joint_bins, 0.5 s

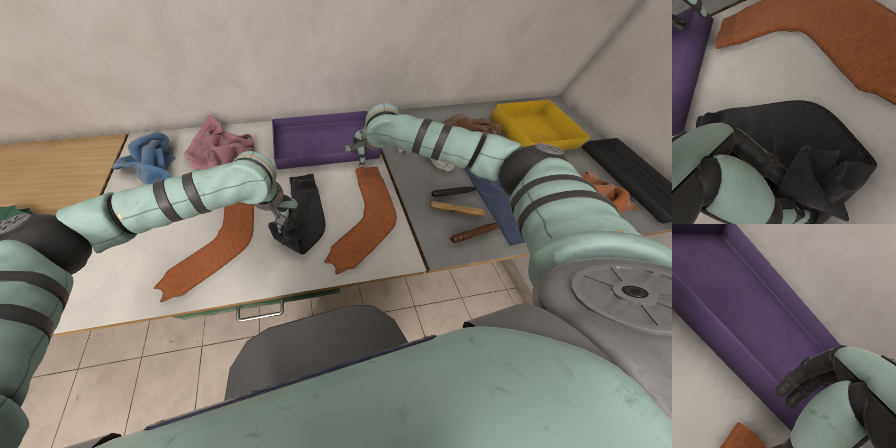R joints 58 52 -59 88 62 -73 79, 598 -237 901, 0 0 -100, 100 -8 0, 49, tips 13 9 104, 18 70 105, 3 70 106. L joints 68 34 -70 103 89 -91 60, 410 23 893, -25 28 -93, -62 69 38, 1, tips 11 -26 105, 18 -40 105, 4 -41 105. Torso joints 285. Base. Head -15 55. Camera 105 -20 1397, 48 -15 -86, -26 -97 2

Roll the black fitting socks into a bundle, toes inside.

128 128 128 128 128 128 128 153 128 128 128 128 128 128 128 128 128 142 103 123 84 149 118 126 0 128 128 128 128 128 128 128 128 128 128 128 128 128 128 128
